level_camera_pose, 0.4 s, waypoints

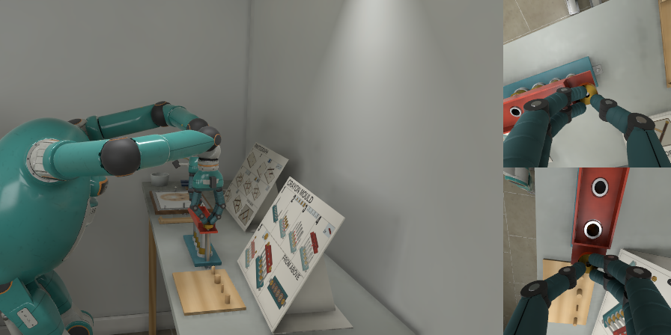R -111 431 1402, 2 100 1, 89 -2 45, 3, tips 0 -10 145, 12 10 146, -12 10 146. L -164 432 1620, 1 100 -2, 12 2 99, 4, tips 0 13 146, 12 -8 146, -12 -8 146. Camera 1392, 1 19 98, 100 -4 0
R472608601502600501589498545003t500500500i500500500m500500500 L459608655501600498512502599004t500500500i500500500m500500500

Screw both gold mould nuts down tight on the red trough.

R473611601501600500590500457005t500498501 L459611655500600499586501551005t500498500i500497502m500497502
